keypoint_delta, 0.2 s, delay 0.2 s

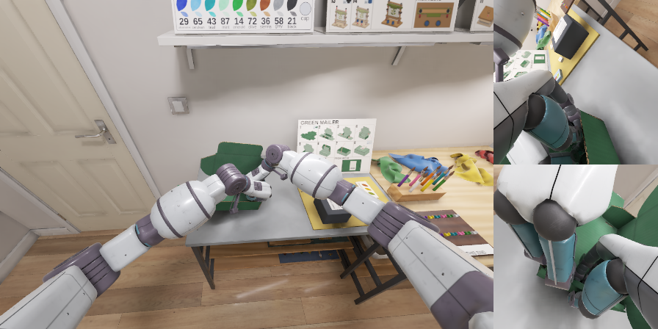R 39 700 556, 8 100 3, -99 9 -12, 5, tips 21 45 151, 30 70 151, 6 73 151. L 43 651 496, -9 91 40, -99 -3 -16, 0, tips 19 -46 152, 30 -58 152, 6 -61 153. Base. Camera 1524, 0 67 74, 100 0 0

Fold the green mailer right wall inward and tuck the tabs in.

R498511501497500497508500498t505528488i499488495m500495498 L498513500488500498497501499t501497499i502492503m500498501 B500500500
